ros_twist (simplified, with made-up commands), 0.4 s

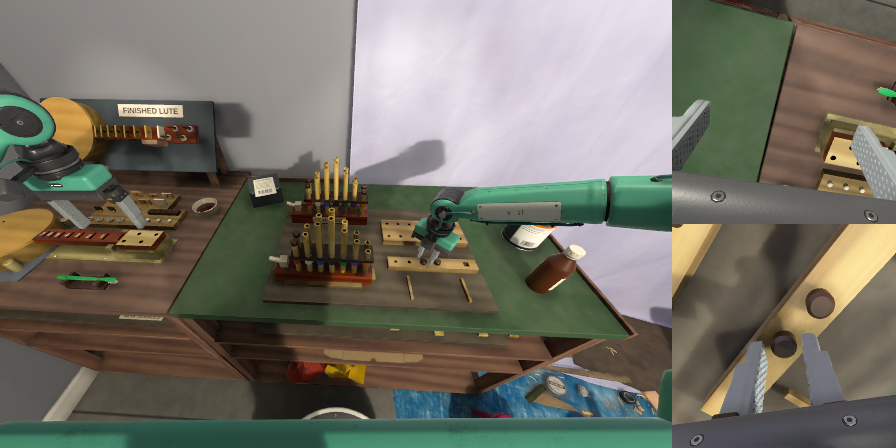R 569 -281 961, -1 0 -100, -71 -70 0, 28. L 481 467 1201, 0 0 -100, 0 100 0, 110. Base. Camera 137 1 1526, 72 0 -70, -1 -100 0

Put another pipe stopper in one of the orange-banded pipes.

right_twist: {linear: {x: 0.001, y: -0.001, z: -0.027}, angular: {x: 0.00, y: 0.00, z: 0.00}}
right_gripper: {position: 0.028}
left_twist: {linear: {x: 0.000, y: 0.000, z: 0.000}, angular: {x: 0.00, y: 0.00, z: 0.00}}
left_gripper: {position: 0.110}
cmd_vel: {linear: {x: 0.000, y: 0.000}, angular: {z: 0.000}}
